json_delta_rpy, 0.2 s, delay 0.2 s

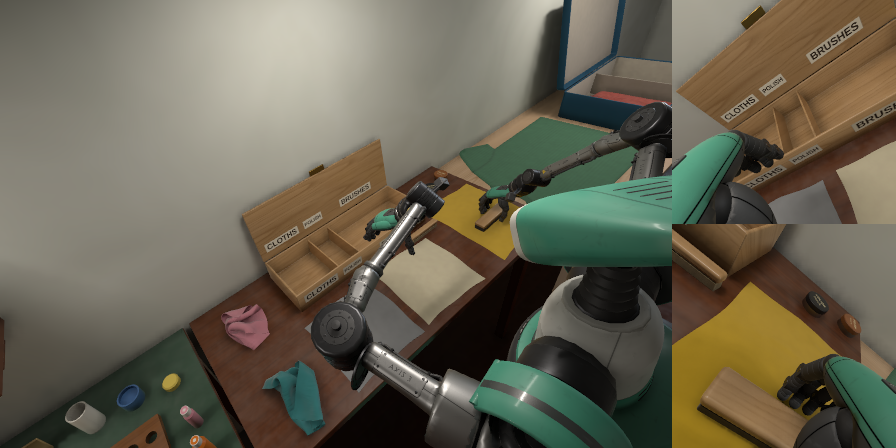R 420 -557 827, 1 1 -100, 99 -12 1, 56, tips 15 12 125, 21 82 126, 4 82 125, -13 82 122, -28 85 109. L 492 -75 1038, 0 0 -100, -100 0 0, 96, tips 15 12 123, 21 -106 124, 4 -106 125, -13 -107 122, -28 -104 102. Base. Camera 72 438 1692, 60 -47 -65, -71 -69 -15

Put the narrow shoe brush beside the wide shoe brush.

{"right": {"position": {"x": -0.7, "y": 0.3, "z": 17.0}, "grip": 0.63, "thumb": {"thumb_x": -0.1, "thumb_y": -1.7, "thumb_z": 0.0}, "index": {"index_x": 0.0, "index_y": 1.7, "index_z": 0.0}, "middle": {"middle_x": 0.0, "middle_y": 1.8, "middle_z": 0.0}, "little": {"little_x": 1.0, "little_y": 1.0, "little_z": 0.0}}}
